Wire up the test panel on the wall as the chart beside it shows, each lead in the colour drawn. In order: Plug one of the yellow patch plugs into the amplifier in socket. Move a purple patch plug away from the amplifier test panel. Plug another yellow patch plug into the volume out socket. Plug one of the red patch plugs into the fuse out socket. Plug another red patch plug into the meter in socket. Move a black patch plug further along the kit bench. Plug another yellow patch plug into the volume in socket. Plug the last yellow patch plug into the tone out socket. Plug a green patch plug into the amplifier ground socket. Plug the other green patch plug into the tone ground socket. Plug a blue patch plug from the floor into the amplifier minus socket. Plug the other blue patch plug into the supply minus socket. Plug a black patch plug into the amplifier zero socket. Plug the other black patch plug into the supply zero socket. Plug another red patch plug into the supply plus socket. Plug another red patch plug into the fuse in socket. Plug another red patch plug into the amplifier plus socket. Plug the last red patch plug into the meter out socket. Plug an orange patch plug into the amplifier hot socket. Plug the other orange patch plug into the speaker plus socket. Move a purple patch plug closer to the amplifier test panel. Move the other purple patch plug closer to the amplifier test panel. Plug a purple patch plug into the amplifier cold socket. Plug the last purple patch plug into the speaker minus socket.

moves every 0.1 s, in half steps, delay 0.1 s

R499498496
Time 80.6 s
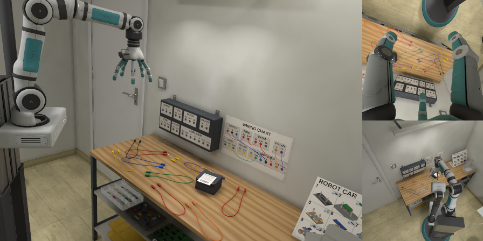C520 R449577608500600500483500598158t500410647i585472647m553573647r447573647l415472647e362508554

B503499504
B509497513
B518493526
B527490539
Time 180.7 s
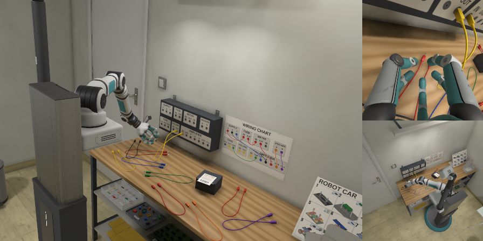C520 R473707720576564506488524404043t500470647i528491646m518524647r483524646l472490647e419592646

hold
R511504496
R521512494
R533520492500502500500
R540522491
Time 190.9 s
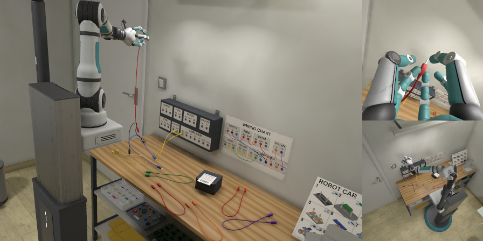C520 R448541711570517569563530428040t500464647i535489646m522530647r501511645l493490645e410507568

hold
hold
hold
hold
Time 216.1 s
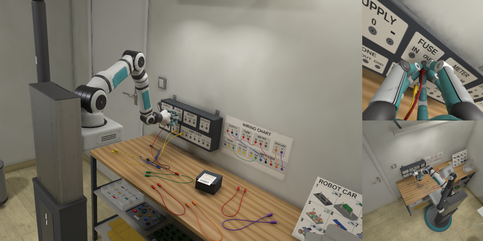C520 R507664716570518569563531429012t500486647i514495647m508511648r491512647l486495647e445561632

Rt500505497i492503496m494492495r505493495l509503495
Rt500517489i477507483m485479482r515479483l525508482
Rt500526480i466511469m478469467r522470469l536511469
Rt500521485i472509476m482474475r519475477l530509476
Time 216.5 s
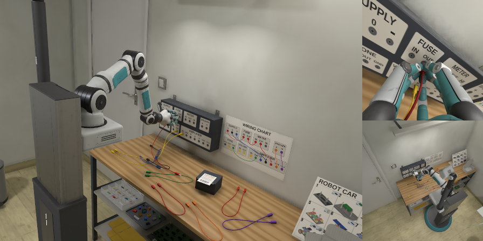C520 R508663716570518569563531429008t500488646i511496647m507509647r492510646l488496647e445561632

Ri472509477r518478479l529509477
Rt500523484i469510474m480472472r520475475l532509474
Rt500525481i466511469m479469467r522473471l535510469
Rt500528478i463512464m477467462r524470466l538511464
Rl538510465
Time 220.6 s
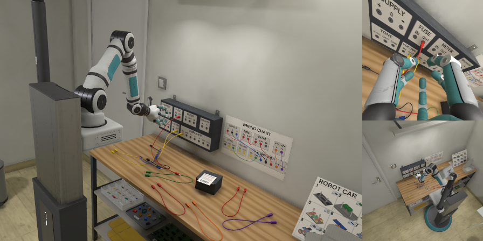C520 R489658690573541554546528416043t500471647i528491647m517523647r483524646l472491647e432537621

R496550420488550507500
R504560419490556508500
R513570427493560509500
R518574435495562508500
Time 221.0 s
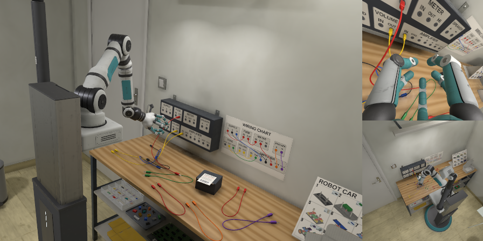C520 R490672672585549518507523403043t500471647i528491647m517523647r483524646l472491647e429544628

R523578447497564510500
R528582455501564513500
R533584464505562513500
R534582470509560512500
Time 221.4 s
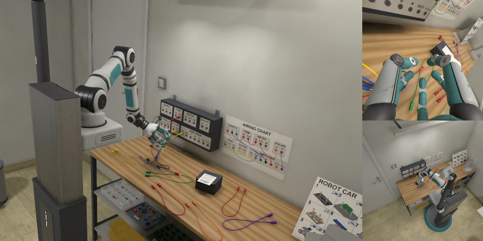C520 R496690662579557478459522411043t500471647i528491647m517523647r483524646l472491647e435561636

R530574478511550511500
R524564484510540509500
R517548489507526506500
R511530494503514503500
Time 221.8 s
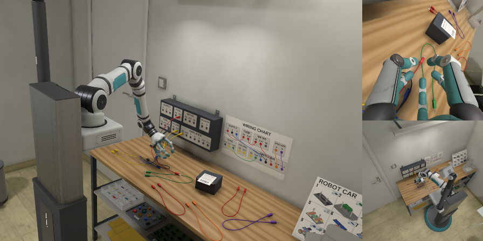C520 R501705658565563458433523430043t500471647i528491647m517523647r483524646l472491647e442576638

R503512497503506501500
hold
hold
R501498497
hold
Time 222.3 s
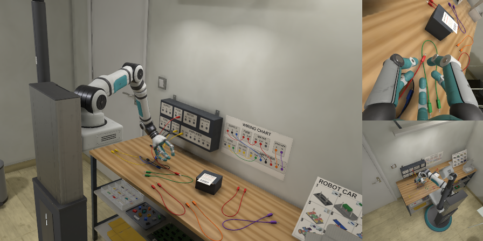C520 R502707658564564457431523432043t500471647i528491647m517523647r483524646l472491647e443578638

hold
R508506488
R519516476
R528526466
R536532459
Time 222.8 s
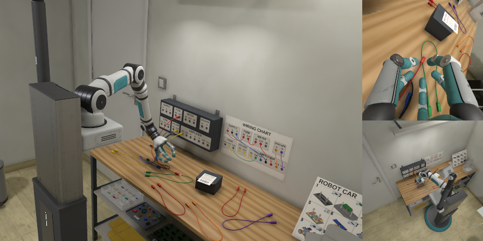C520 R505710655564564457431524432043t500471647i528491647m517523647r483524646l472491647e447580637

R539534457502502499500
R538536458
R530532465
R522528473
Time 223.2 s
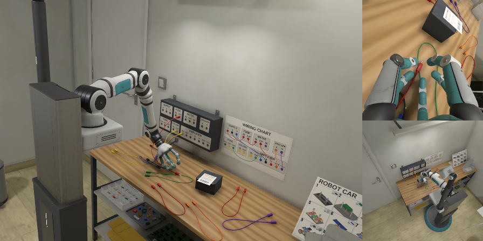C520 R513718646563564457430524433043t500471647i528491647m517523647r483524646l472491647e453586635

R513524484
R505522492
R503516497
R502510495
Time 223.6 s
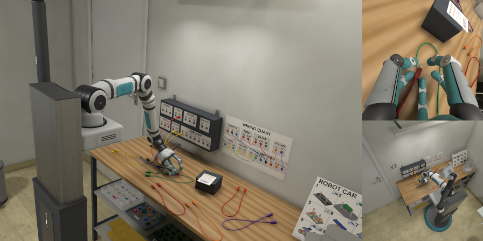C520 R516723644564564457430524433042t500471647i528491647m517523647r484523646l472491647e455590634

R502508495
R502506495500500500500r496501502
Rr495501502l498501501
Rr494502502l497501501
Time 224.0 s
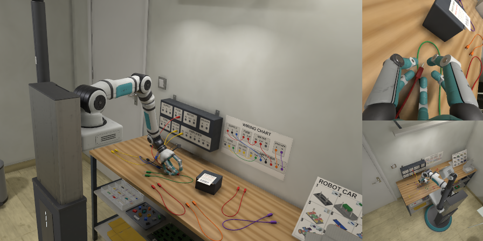C520 R515724644563565457430524433041t500471647i528491647m517523647r487523646l474490646e455590634

Rt500493500i507498500m504506500r504490501l510505501
hold
Rr504490500l510506500
Ri503499500r505490500l510504500
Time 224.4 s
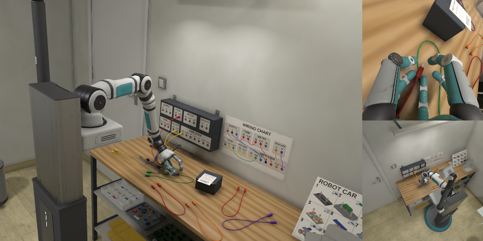C520 R516725643563565457430523433043t500465647i533490647m520528647r490517647l481493648e456591634

Rr503488499l510505499
Rr500487499l510506499
Rr498485498l509509498
Rr497482496l510513496
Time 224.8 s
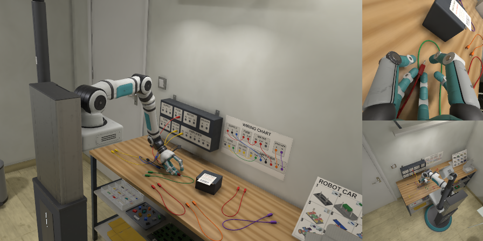C520 R516725643563565457430524433042t500464647i535489647m521529647r495513649l485491651e455591634

Rr497481495l510514495
hold
hold
hold
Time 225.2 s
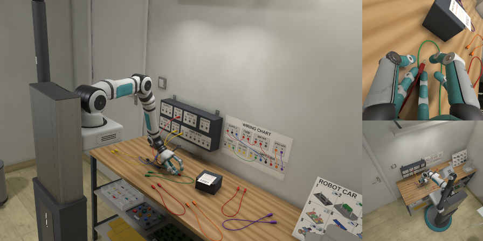C520 R516725643563564457430524433040t500464647i535489647m521529647r496510650l485491652e455591634

hold
Rr495494498l502509498
Rr500494496l509507495
hold
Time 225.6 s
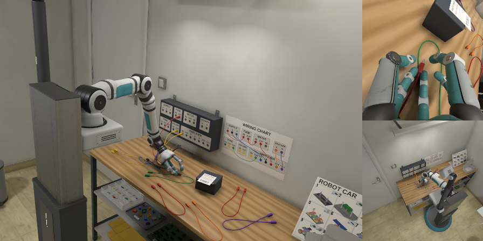C520 R516725643563564457430524433039t500464647i535489647m521529647r497510650l484491653e455591634

Rr500494497
Rr497494498l506506496
Rr497495498
hold
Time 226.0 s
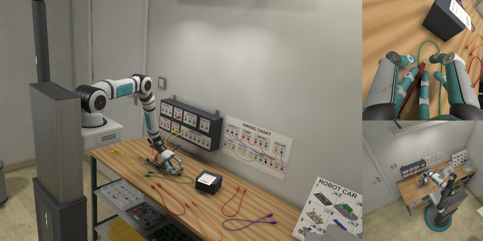C520 R516725643563564457430524433039t500464647i535489647m521529647r499511648l487491651e455591634

hold
hold
R501476497
R500452496
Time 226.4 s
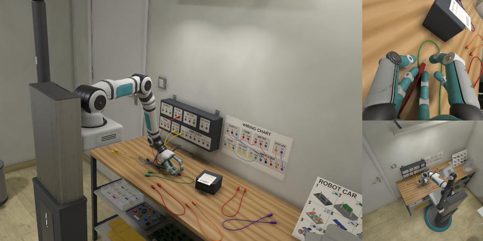C520 R516724643563564457430524433040t500464647i535489647m521529647r499511648l487491651e455589634

R499432496
R499422496
R501430497
R501452497
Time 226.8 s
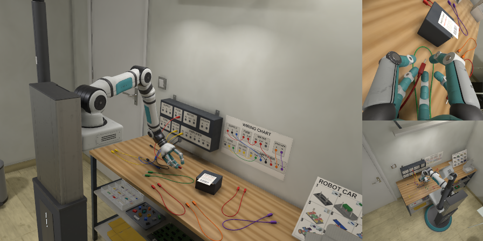C520 R516709643563565458430524433040t500464647i535489647m521529647r499511647l487491651e454575632

R501476497
R499492498
hold
hold
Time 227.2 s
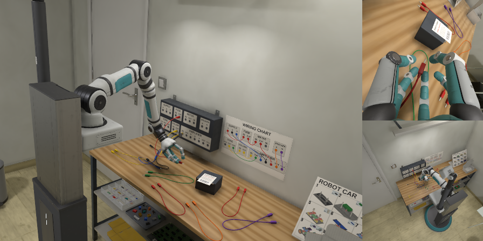C520 R516705643563565457430524433040t500464647i535489647m521529647r499511647l487491651e454572632

Rr501490494l504506497
Rr503485491l512509492
Rr502486492
Rr498489496
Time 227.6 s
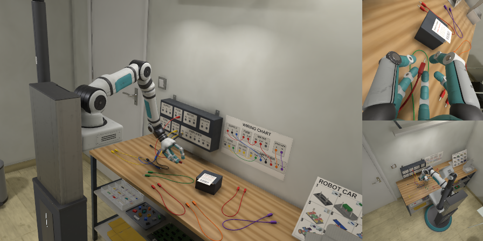C520 R516705643563564457430524433038t500464647i535489647m521529647r503508644l488491649e454572632

Rr493493499l509508494
Rr491496502
Rr490497502l510507494
hold
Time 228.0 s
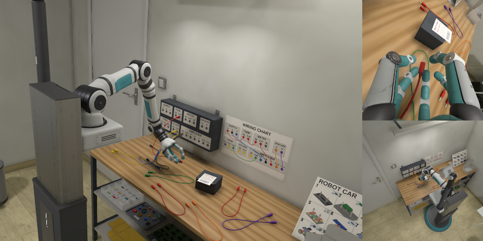C520 R516705643563564457430524433038t500464647i535489647m521529647r504508644l488491649e454572632

hold
hold
hold
hold
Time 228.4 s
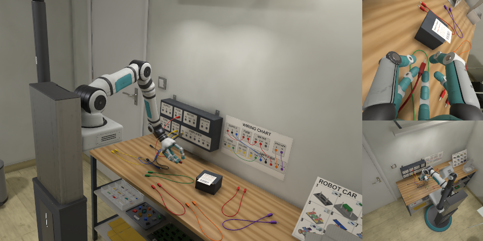C520 R516705643563564457430524433039t500464647i535489647m521529647r501510645l489490649e454572632

hold
hold
hold
R497478508500490500500
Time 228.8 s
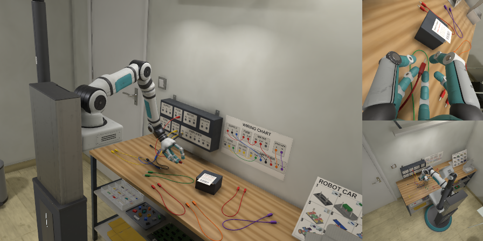C520 R516705643563564457430524433039t500464647i535489647m521529647r501510645l489490649e454572632

R493456520500476500500
R487434533500462500500
R480420542503450501500
R474412550504444500500
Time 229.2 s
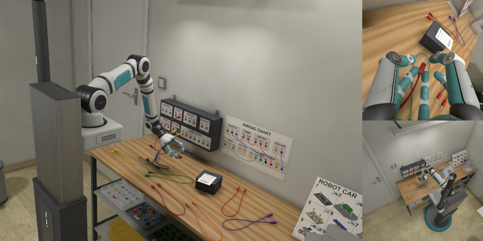C520 R514694650571565472447524419039t500464647i535489647m521529647r500510645l489490649e448558629

R472410556504440500500
R471412560503438503500
R470416563503438503500
R470422567503436501500
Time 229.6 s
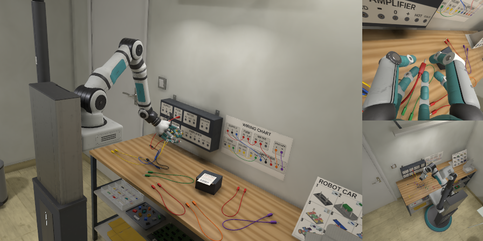C520 R507675664575566509489526404039t500464647i535489647m521529647r500510645l489490649e441539619

R470432569500438500500
R475446565499444498500
R484458564497450499500
R501474559497462499500
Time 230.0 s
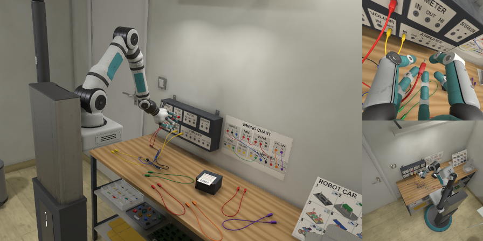C520 R500661680564566540532525409039t500464647i535489647m521529647r500510645l489490649e438530611

R519488555497474499500
R536500550
R545506545500496500500
R545506539
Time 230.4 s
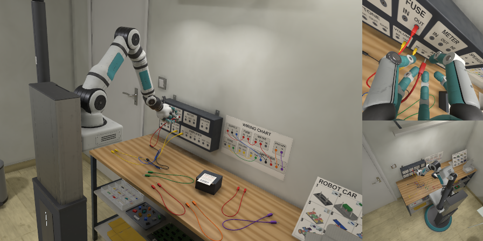C520 R505660693557566548546523414039t500464647i535489647m521529647r500510645l489490649e442534613

R538504533
R528502524
R518502514
R508498505
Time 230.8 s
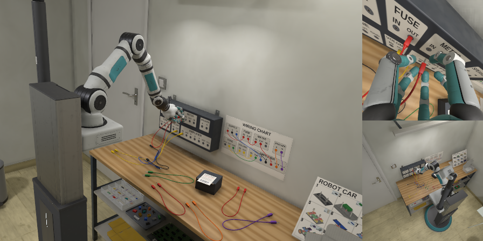C520 R513661700557566549547523415039t500464647i535489647m521529647r500510645l489490649e446539616

R502498499
hold
hold
Rr503483489l513511490
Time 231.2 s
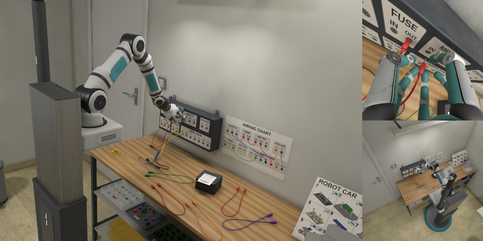C520 R513661701557566549547523415039t500464647i535489647m521529647r500510645l489490649e446539616

Rl514511490
Rr501484491
Rr494489497l510511493
Rr489495502l510510493
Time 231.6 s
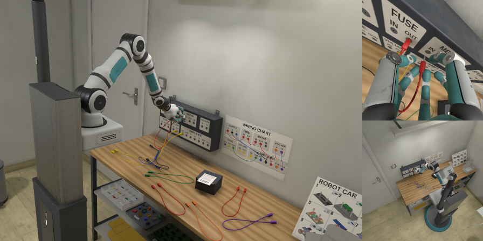C520 R513661701557566549547523415038t500464647i535489647m521529647r509502638l491490647e446539616

Rr487500505l512508492
Rr487501506l513506492
hold
hold
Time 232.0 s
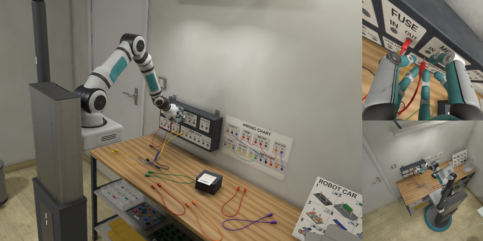C520 R513661701557566549547523415038t500464647i535489647m521529647r505506641l490490647e446539616

hold
hold
hold
hold
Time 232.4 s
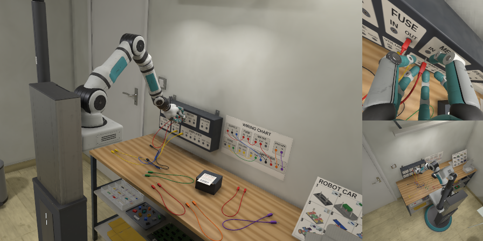C520 R513661701557566549547523415039t500464647i535489647m521529647r502509644l492488647e446539616

hold
hold
hold
hold
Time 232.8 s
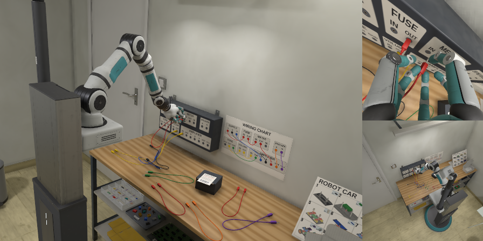C520 R513661701557566549547523415040t500464647i535489647m521529647r499512646l496488645e446539616

hold
hold
hold
Rr500490496l504508497
